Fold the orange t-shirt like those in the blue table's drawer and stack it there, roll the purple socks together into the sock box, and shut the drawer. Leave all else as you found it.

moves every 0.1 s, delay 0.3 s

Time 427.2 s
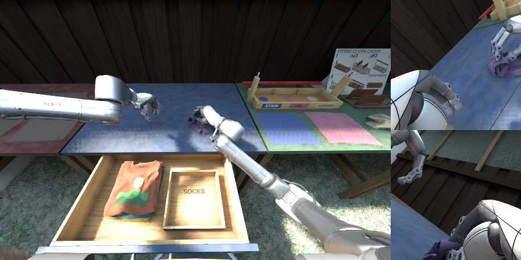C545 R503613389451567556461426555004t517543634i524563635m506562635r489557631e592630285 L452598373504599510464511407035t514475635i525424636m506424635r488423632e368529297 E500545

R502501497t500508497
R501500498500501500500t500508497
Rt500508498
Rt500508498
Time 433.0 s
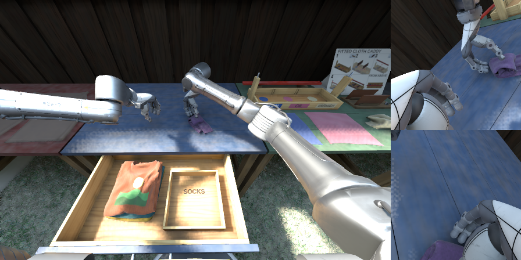C545 R498615395519592466444539573047t513519634i525583636m507583636r488583631e564574332 L452598373504599510464511407035t514475635i525424636m506424635r488423632e368529297 E500545

R503501497499500499500t500501500i500498500m500499500r500495500
Rt500506499i500496499m500498499r500493500
R502501497499500500500t501510498i500494499m500497499r500493500
R502501497t501513497i500493498m500496499
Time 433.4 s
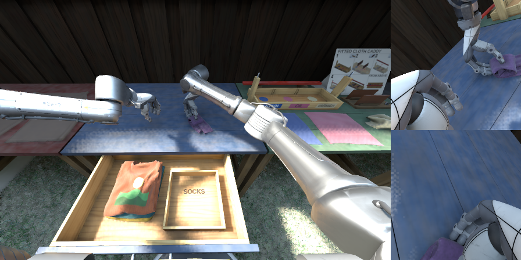C545 R498618395522590462445543571037t514524634i525577636m507577636r488579631e561574332 L452598373504599510464511407035t514475635i525424636m506424635r488423632e368529297 E500545

R502500497499500499500t500509498i500495499m500497499r500497500
R503499497t500506499i500496500m500497500r500498500
R502499496499500499500t499503500i500497500r500498500
R502500497t499503500m500497500r500498500
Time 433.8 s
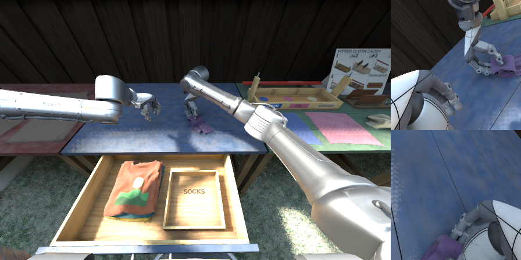C545 R499619395522589461445544571025t516532633i525572635m507575635r488572631e561574332 L452598373504599510463511408035t514475635i525424636m506424635r488423632e368529297 E500545

R502500497499500499500t499504499i500497499m500497499r500497500
R503500497t499504499i500497499r500497500
R502499497501500501500t499503499m500498500r500497500
R502498497502500502500t499502499
